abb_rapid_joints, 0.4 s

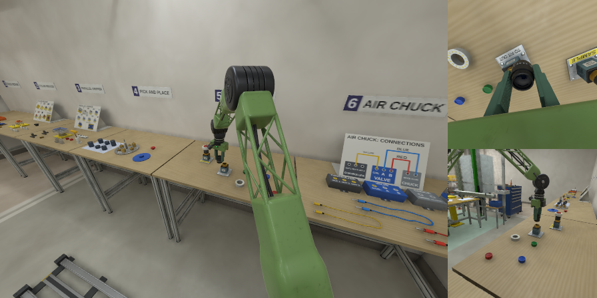R joints -11 37 91 0 52 -133, 892 156 103, 0 0 -100, 59 81 0, 38. Torso joints 529. Base. Camera 31 188 639, 88 -6 -46, -7 -100 0
MoveAbsJ [-10.6,37.2,90.7,0.2,51.9,-133.3], vmax, fine, tool0;
g_MoveTo 38.4;
Set_torso [529.2];
Set_base [0.0,0.0,0.0];

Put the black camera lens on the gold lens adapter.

MoveAbsJ [-8.4,36.9,91.3,-0.3,51.7,-165.2], vmax, fine, tool0;
g_MoveTo 28.1;
Set_base [0.1,0.1,0.0];
